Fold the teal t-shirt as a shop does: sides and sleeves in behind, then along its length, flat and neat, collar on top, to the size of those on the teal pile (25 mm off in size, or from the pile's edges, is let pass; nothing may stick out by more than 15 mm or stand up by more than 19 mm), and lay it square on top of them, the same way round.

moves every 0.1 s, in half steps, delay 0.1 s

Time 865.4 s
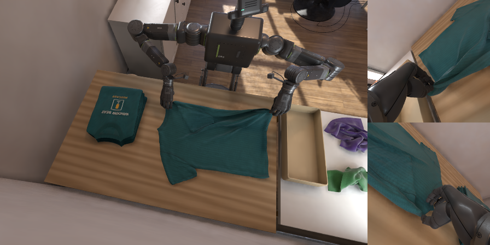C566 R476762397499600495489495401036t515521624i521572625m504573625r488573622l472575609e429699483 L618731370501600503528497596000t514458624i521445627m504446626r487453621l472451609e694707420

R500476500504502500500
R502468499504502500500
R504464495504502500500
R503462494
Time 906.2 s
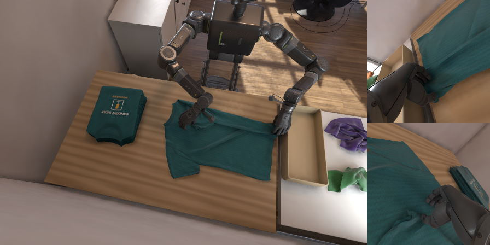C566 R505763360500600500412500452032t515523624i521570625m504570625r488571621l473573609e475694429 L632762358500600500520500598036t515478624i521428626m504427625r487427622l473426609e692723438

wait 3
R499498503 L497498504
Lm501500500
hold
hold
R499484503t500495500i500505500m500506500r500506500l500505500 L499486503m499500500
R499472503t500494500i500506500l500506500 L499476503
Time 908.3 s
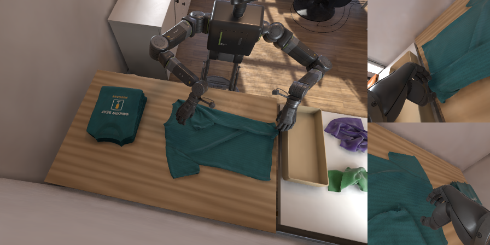C566 R502748364499600500433500425044t515518624i521576625m504576625r488577621l472579609e463685438 L631748358500600500521500598036t515478624i521428626m504428625r488427622l473425609e691719435

R476480531500462500500 L489476501500502500500
R474482532500462500500 L489478501
R474484532500464500500 L491478500500502500500
R475486534500464500500e461496555 L489480501499502498500
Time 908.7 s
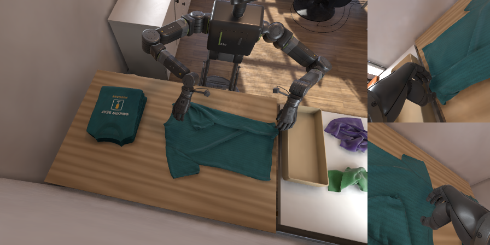C566 R497744370500600500458500409044t515518624i521576625m504576625r488577621l472579609e452685449 L629743357500600500522500598036t515478624i521428626m504428625r488427622l473425609e690718433

R475488534500462500500 L488480499
R477490533502462499500 L489480501500502500500
R478492532501462497500 L490480498500504500500
R480494531499462498500 L490480498
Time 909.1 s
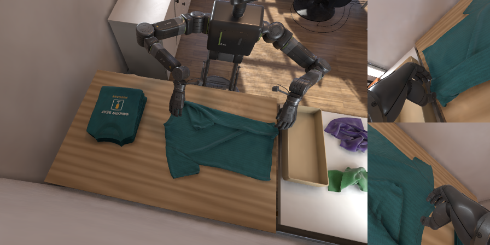C566 R492741377500600500488500401044t515518624i521576625m504576625r488577621l472579609e443686464 L626739357500600500524500597036t515478624i521428626m504428625r488427622l473425609e688718429

R482498530500464500500 L488480499500502500500
R484500529500462500500 L488480499501502502500
R484500529500460500500 L489480497502504499500
R484498529500462500500 L489480497502504499500
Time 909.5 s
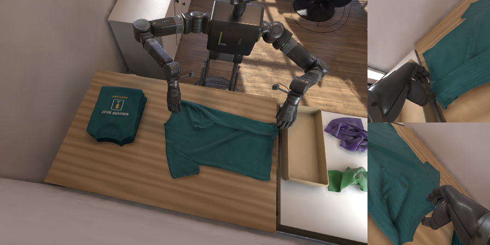C566 R488741383500600500512500401044t515518624i521576625m504576625r488577621l472579609e439688472 L624736357500600500525500597036t515478624i521428626m504428625r488427622l473425609e686718427

R484498529500462500500 L486480496
R486500530500460500500e491504530 L486482496500502500500
R486502530500460500500 L486482494500504500500
R486502530500462500500 L486482494502504499500
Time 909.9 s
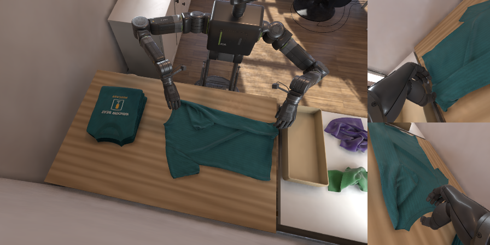C566 R485741389500600500540500409044t515518624i521576625m504576625r488577621l472579609e436690479 L621732355500600501528499596036t515478624i521428626m504428625r488427622l473425609e683717424

R486504533501462502500 L486484494502504499500
R487504532500462500500 L486482494
R487504532500460500500 L484482495500502500500
R487506532500460500500 L483482493500504500500
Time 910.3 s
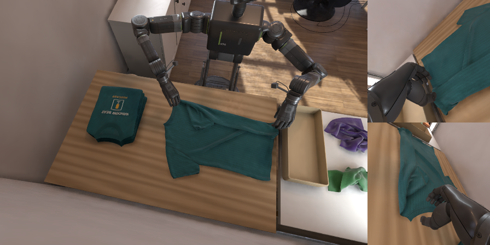C566 R482742395500600500564500423044t515518624i521576625m504576625r488577621l472579609e435692484 L618729354501600502530498595036t515478624i521428626m504428625r488427622l473425609e679716420

R487510532500462500500 L482484491502504499500
R489510531500464500500 L485484492
R494504519500476500500 L491490496500502500500
R499500507
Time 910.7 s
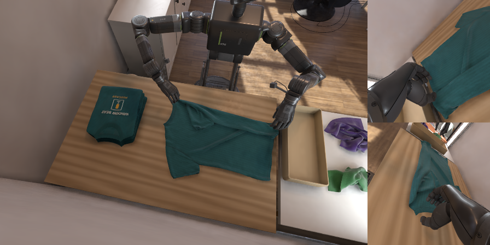C566 R479745402501600500583499445044t515518624i521576625m504576625r488577621l472579609e435694486 L614725352501600503532497595036t515478624i521428626m504428625r488427622l473425609e675715416

hold
hold
hold
hold
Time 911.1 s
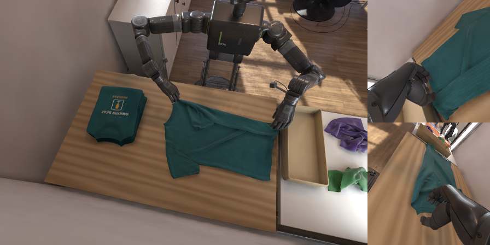C566 R479745402501600500585499448044t515518624i521576625m504576625r488577621l472579609e435694486 L614725351501600503533497594036t515478624i521428626m504428625r488427622l473425609e675715416

L503498501
hold
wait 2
R500500500500496500500t500507500i500495500m500495500r500495500l500493500
R501504497500492500500
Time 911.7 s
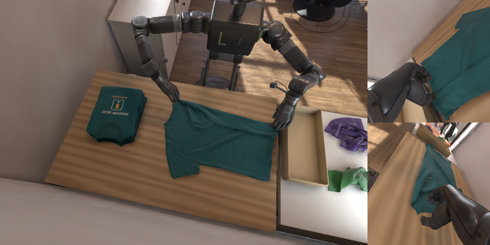C566 R479745402501600500586500449042t515519625i521575625m504575625r488576621l472577609e435694486 L614725351501600503533497594036t515478624i521428626m504428625r488427622l473425609e675715416

R502510495500490500500i500495500m500495500
R503512494499488498500t500503500i500498500m500499500r500497500
R503516494499486498500t500510498i500495499m500497499
R502518495499484498500t500502500i500499500m500499500e505500479
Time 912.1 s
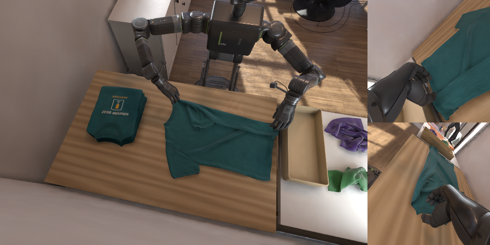C566 R479748401501600500590499455031t515525624i521571625m504571625r488571621l472572609e435695483 L614725351501600503533497594036t515478624i521428626m504428625r488427622l473425609e675715416

R502520495499482498500t500498500i500499500m500499500
R502522495497482499500
R501526497499482498500
R501528497499484498500
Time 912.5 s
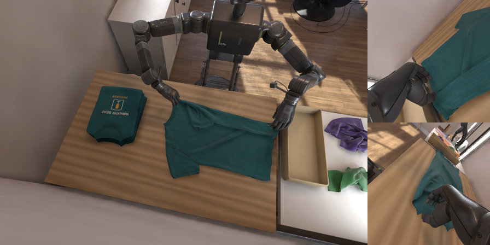C566 R480754399503600499595497469030t515525624i521569625m504570625r488570621l472572609e436696478 L614725351501600503533497594036t515478624i521428626m504428625r488427622l473425609e675715416

R502528499499486498500
R501526502500490500500
R501526502500494500500
R501526502
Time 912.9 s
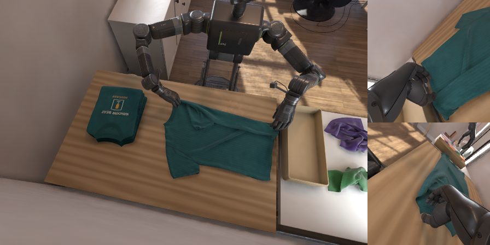C566 R480759399503600500597497477030t515525624i521569625m504570625r488570621l472572609e437698476 L614725351501600503533497594036t515478624i521428626m504428625r488427622l473425609e675715416

R501524502
R499518503
R501510502
hold
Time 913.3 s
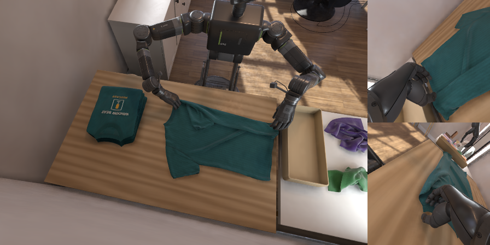C566 R480764399504600500597496477030t515525624i521569625m504570625r488570621l472572609e437700475 L614725351501600503533497594036t515478624i521428626m504428625r488427622l473425609e675715416

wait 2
Ri500501500
Rt500502500i500498500m500498500r500498500l500497500
Rt500504500i500496500m500496500r500496500l500495500
Rt500504500m500496500r500496500l500495500
Rt500504500i500496500m500495500r500496500l500495500
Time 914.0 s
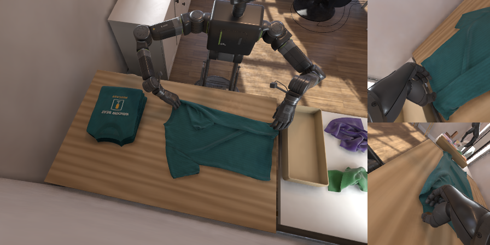C566 R480764399504600499597496477025t515527624i521566625m504567625r488567621l472568609e437701475 L614725351501600503533497594036t515478624i521428626m504428625r488427622l473425609e675715416

R499500503t500504500i500496500m500495500r500496500l500495500
Rt500504500i500496500m500495500r500496500l500495500
Rt500504500i500495500m500495500r500496500l500496500
Rt500504500i500495500m500495500r500496500l500496500 L501498502
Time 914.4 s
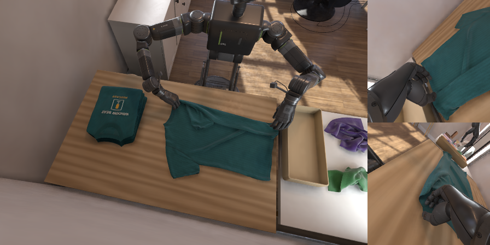C566 R480764399504600499597496477016t515531624i521562625m504562625r488562621l472562609e437701475 L614725351501600503533497594036t515478624i521428626m504428625r488427622l473425609e675715416

Rt500504500i500495500m500495500r500496500l500496500
Rt500504500i500495500m500495500r500496500l500496500
Rt500505500i500494500m500495500r500496500l500496500
Rt500505500i500494500m500494500r500496500l500496500
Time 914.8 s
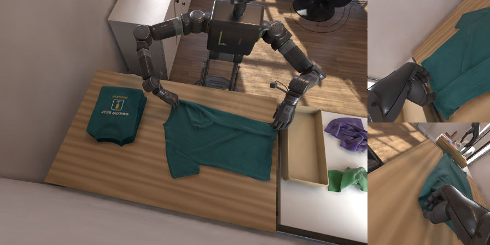C566 R480764399504600499597496477007t515535625i521557626m504557626r488557621l472557609e437701475 L615725351501600503533497594036t515478624i521428626m504428625r488427622l473425609e675715416

Rt500505500i500493499m500494500r500496500l501495500
Rt500506499i500492498m500494499r500495500l501495500
Rt500507499i500493498m500493499r500495500l500495500
Rt500507499r500495500
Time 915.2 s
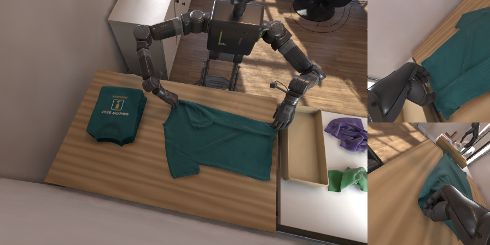C566 R480764399504600499597496477000t515539625i521550625m503552626r488552622l473552609e437701475 L615725351501600503533497594036t515478624i521428626m504428625r488427622l473425609e675715416

Rt500507499m501498499r500496500l500498500
Rt500508499
Rt501510497i499497499m501496498
Rt502522490i498490495m501491496
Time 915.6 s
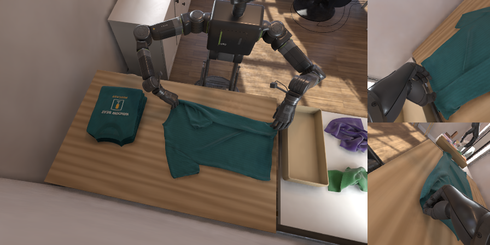C566 R480764399504600499597496477000t515540626i522550625m504551626r488547622l472549609e437701475 L614725351501600503533497594036t515478624i521428626m504428625r488427622l473425609e675715416

R501502502t504534482i498482492m501487494
Rt505536479i498480490m501486493
hold
hold
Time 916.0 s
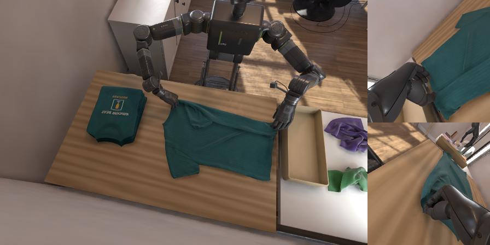C566 R480764399504600499597496477000t515544624i520551626m504550626r488547622l472549609e437701475 L614725351501600503533497594036t515478624i521428626m504428625r488427622l473425609e675715416

Rt505534481
R499504503
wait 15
R497500504
R493494504499498498500
R489490501498496496500
R488488499500496496500
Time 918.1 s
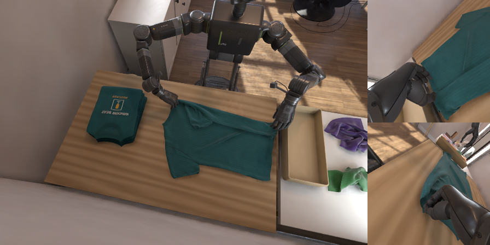C566 R479763399505600499597495478000t515544624i521550626m505550626r488547622l472549609e437701475 L614725351501600503533497594036t515478624i521428626m504428625r488427622l473425609e675715416

R488490499500496496500
R486492499498496496500e501494497
R482494500498498496500
R481496499500498496500
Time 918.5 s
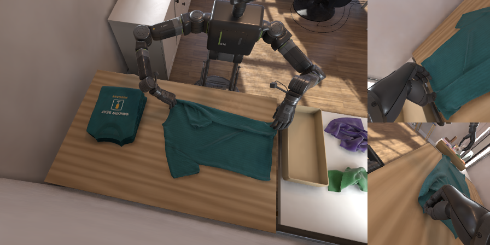C566 R476762399507600498598492481000t515544624i521550626m505550627r488547622l472549609e437700475 L614725351501600503533497594036t515478624i521428626m504428625r488427622l473425609e675715416

R481498499500498496500
R481498499500496496500
R481498499500498496500
R484498499498498496500
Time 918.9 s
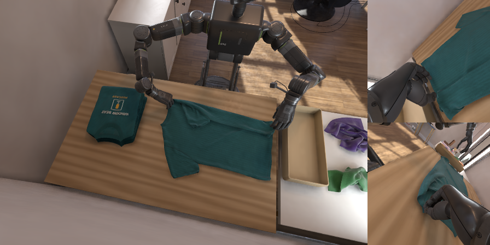C566 R472762398511599498598488483000t515544624i521550626m505550627r488547622l472549609e438701474 L614725351501600503533497594036t515478624i521428626m504428625r488427622l473425609e675715416

R487498500498498496500
R488498499
R491498500
R498498501
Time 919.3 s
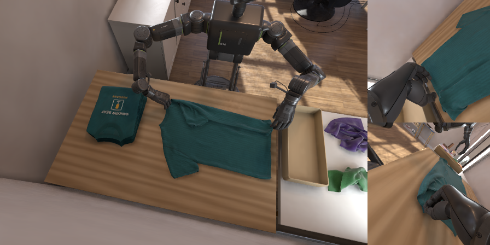C566 R469762397514599498598486484000t515544624i521550625m505550627r488547622l472549609e438702474 L614725351501600503533497594036t515478624i521428626m504428625r488427622l473425609e675715416

hold
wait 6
R499498503
R496500502
R495500503
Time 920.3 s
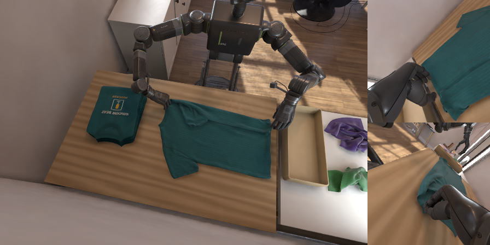C566 R469762397513599498598486484000t515544624i521550625m505550627r488547622l472549609e438702474 L614725351501600503533497594036t515478624i521428626m504428625r488427622l473425609e675715416

R492500502
R490502503
R492502502
R495500503
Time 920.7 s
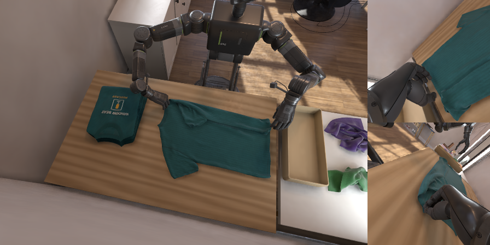C566 R467763398514599498598486484000t515544624i521550625m505550627r488547622l472549609e438702474 L614725351501600503533497594036t515478624i521428626m504428625r488427622l473425609e675715416

R496500502
hold
hold
hold
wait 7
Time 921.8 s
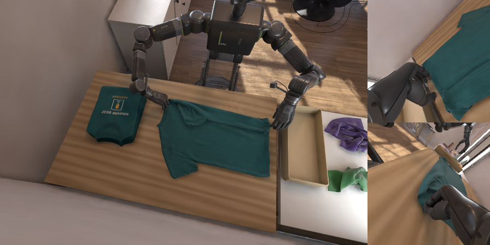C566 R466763398513599498598486484000t515544624i521550625m505550627r488547622l472549609e438702474 L614725351501600503533497594036t515478624i521428626m504428625r488427622l473425609e675715416

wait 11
R499496503t504530484i498484492m500490494r500502500l500502501
Rt502510494i499498497m499502497r500508501l498508501
R499496503t500488500i500512501m498515500r499518501l499518501
R496496502501500502500t500480501i499519501m499517499r500523501l500519500
R496496502t500477502i500513501r500515500
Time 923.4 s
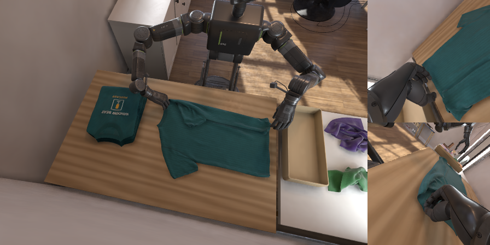C566 R465763398513599498598487484011t515536624i521560626m504563626r487564623l471565610e438702474 L614725351501600503533497594036t515478624i521428626m504428625r488427622l473425609e675715416

R499496503499500503500t500487501i500510500m500508500r501507499l501507499
R499496503500500504500i500504499l501504499
R496494502m500502500
hold
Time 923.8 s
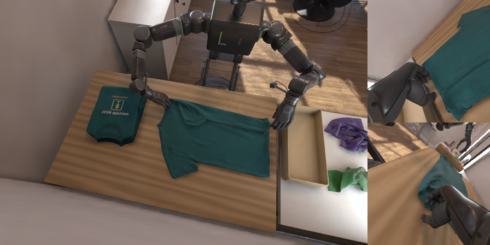C566 R465762398511599498598489484032t515523625i521569626m504570626r488571622l472572609e438702474 L614725351501600503533497594036t515478624i521428626m504428625r488427622l473425609e675715416

R498494501
R501482502501502502500
R502470499500506504500
R502462499500508504500
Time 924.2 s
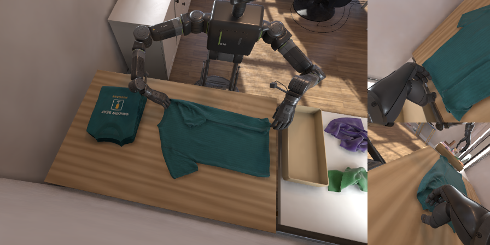C566 R464760398510599499598490483033t515523625i521570625m504571625r488571622l473573609e438701474 L614725351501600503533497594036t515478624i521428626m504428625r488427622l473425609e675715416

R502462499500508504500
R501468497502512504500
R503474496501516502500e497484511
R504476495501520502500
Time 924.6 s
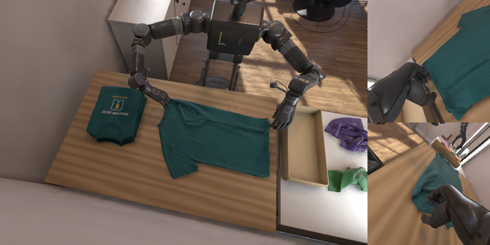C566 R464753397507600499596493473033t515523625i521570625m504571625r488571622l473573609e437698477 L614725351501600503533497594036t515478624i521428626m504428625r488427622l473425609e675715416

R506478494501522502500
R510478493501524502500
R513478491501524502500
R516478487501526502500
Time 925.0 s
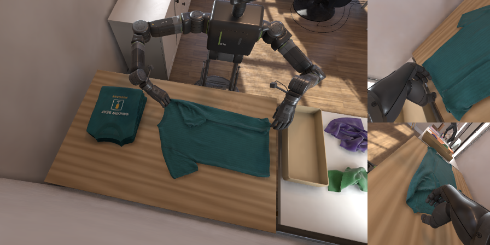C566 R466749395505600499591495459033t515523625i521570625m504571625r488571622l473573609e436696479 L614725351501600503533497594036t515478624i521428626m504428625r488427622l473425609e675715416

R518480486501528502500
R520482487501528502500
R524484485501528502500
R526484484502530504500
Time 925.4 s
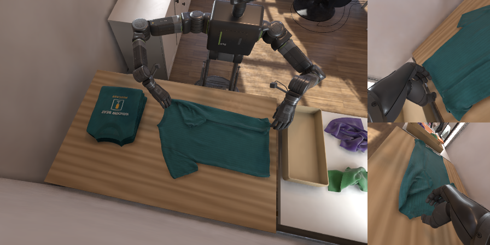C566 R469745392504600499580496441033t515523625i521570625m504571625r488571622l473573609e436695481 L614725351501600503533497594036t515478624i521428626m504428625r488427622l473425609e675715416

R526484481502530504500
R526486481501530502500e503482489
R525488482501532502500
R523488483501532502500
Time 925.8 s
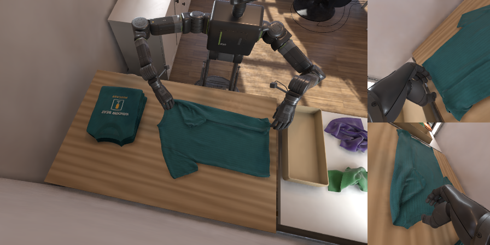C566 R475743388502600500565499424033t515523625i521570625m504571625r488571622l473573609e436692480 L614725351501600503533497594036t515478624i521428626m504428625r488427622l473425609e675715416

R523488483501532502500
R523488483501532502500
R519490485500530500500
R518490483498530501500
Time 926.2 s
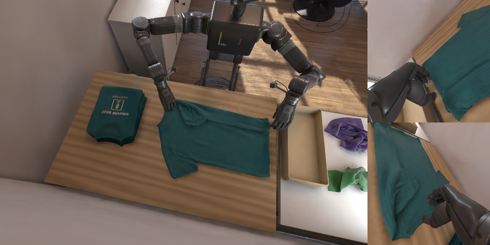C566 R479741384500600500545500411033t515523625i521570625m504571625r488571622l473573609e437689477 L614725351501600503533497594036t515478624i521428626m504428625r488427622l473425609e675715416

R518490483500532500500
R517492484500532500500
R517492484500530500500
R515492485500528500500e512484476
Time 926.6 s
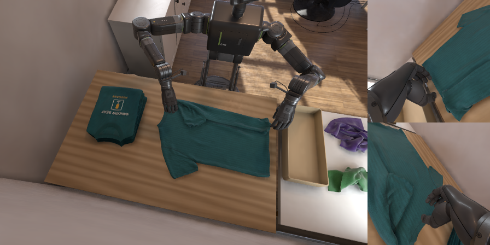C566 R483739380500600500524500403033t515523625i521570625m504571625r488571622l473573609e439686473 L614725351501600503533497594036t515478624i521428626m504428625r488427622l473425609e675715416

R516492487500528500500e514480475
R516492487500528500500
R515494485500526500500
R513494486500524500500
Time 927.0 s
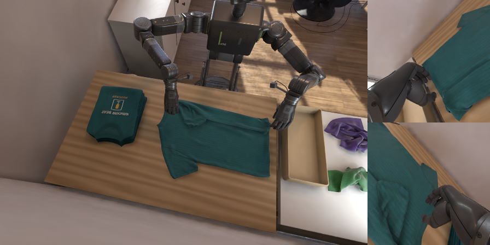C566 R486738377500600500503500400033t515523625i521570625m504571625r488571622l473573609e441683468 L614725351501600503533497594036t515478624i521428626m504428625r488427622l473425609e675715416

R511496487498524501500
R512496489498522501500
R511496492500520500500
R509496491500518500500
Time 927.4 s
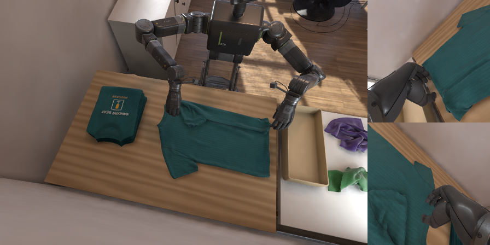C566 R489738373500600500486500401033t515523625i521570625m504571625r488571622l473573609e444681462 L614725351501600503533497594036t515478624i521428626m504428625r488427622l473425609e675715416

R509496491500516500500
R510498493500516500500
R508498494500514500500
hold
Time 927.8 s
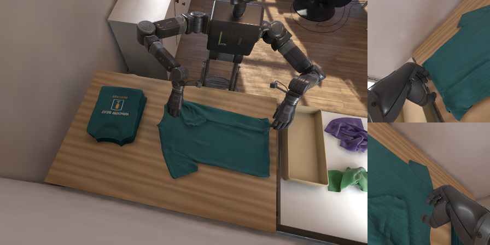C566 R490738371500600500474500403033t515523625i521570625m504571625r488571622l473573609e447680458 L615725351501600503533497594036t515478624i521428626m504428625r488427622l473425609e675715416

hold
hold
R503498501500506500500
R506498499500510500500
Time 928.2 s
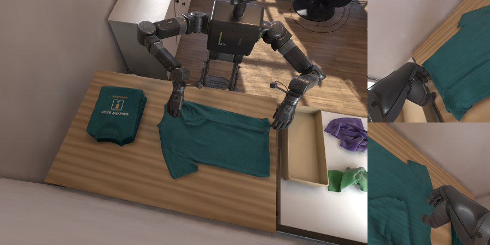C566 R491737371500600500472500404033t515523625i521570625m504571625r488571622l473573609e448680457 L614725351501600503533497594036t515478624i521428626m504428625r488427622l473425609e675715416

R509500495500512500500
R511502494500514500500e517490480
R513506495500518500500
R513506495500520500500
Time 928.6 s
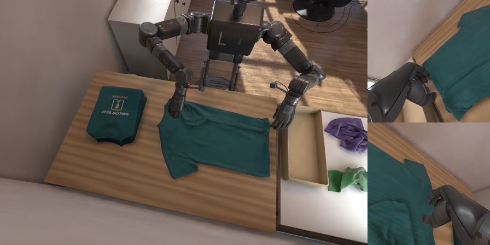C566 R493738369500600500460500408033t515523625i521570625m504571625r488571622l473573609e451678452 L615725351501600503533497594036t515478624i521428626m504428625r488427622l473425609e675715416

R513510495500520500500
R514512493498520501500
R514518493498522501500
R515520494500524500500
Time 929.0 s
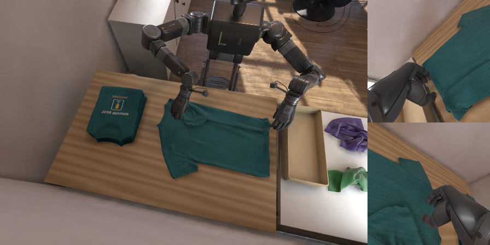C566 R496742367500600500446500416033t515523625i521570625m504571625r488571622l473573609e456679446 L615725351501600503533497594036t515478624i521428626m504428625r488427622l473425609e675715416

R515522494500524500500
R516524492500524500500
R514526493500522500500
R514526493500524500500
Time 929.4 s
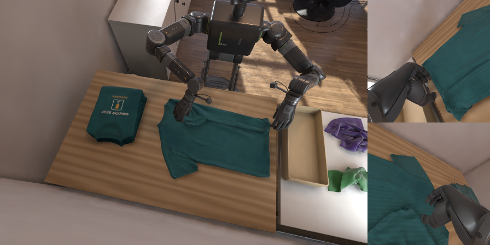C566 R499746366500600500434500425033t515523625i521570625m504571625r488571622l473573609e460681441 L615725351501600503533497594036t515478624i521428626m504428625r488427622l473425609e675715416

R515528494500522500500e532508472
R515528494500522500500
R512532493500520500500
R512538493500518500500
